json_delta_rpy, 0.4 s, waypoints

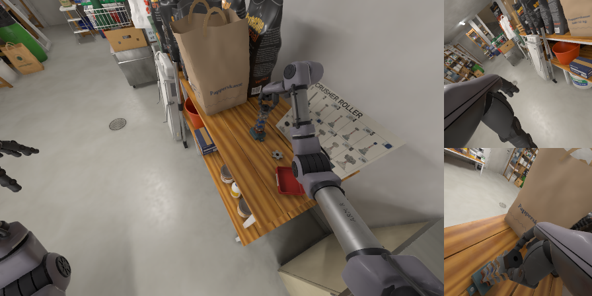R 668 -419 206, 0 0 -100, 90 43 0, 18, tips 14 24 124, 22 68 125, 5 45 63, -12 43 56, -28 40 51. L 592 425 310, 0 0 -100, -100 0 0, 96, tips 15 12 123, 26 -105 124, 5 -106 125, -16 -106 122, -40 -102 103. Base. Camera 226 -25 682, 52 -20 -83, -36 -93 0

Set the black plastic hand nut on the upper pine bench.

{"right": {"position": {"x": 0.7, "y": 1.9, "z": 2.0}, "rotation": {"roll": 0.0, "pitch": 0.1, "yaw": 23.2}, "grip": 0.02, "thumb": {"thumb_x": 5.1, "thumb_y": 27.1, "thumb_z": -9.1}, "index": {"index_x": -2.0, "index_y": -26.8, "index_z": -10.1}, "middle": {"middle_x": 0.0, "middle_y": 0.1, "middle_z": 0.0}, "ring": {"ring_x": 0.1, "ring_y": -0.1, "ring_z": 0.0}, "little": {"little_x": 0.4, "little_y": -0.5, "little_z": 0.4}}, "left": {"position": {"x": 0.1, "y": 0.1, "z": -0.5}}, "base": {"forward": -0.3, "left": 0.5, "turn_left": 0.0}}
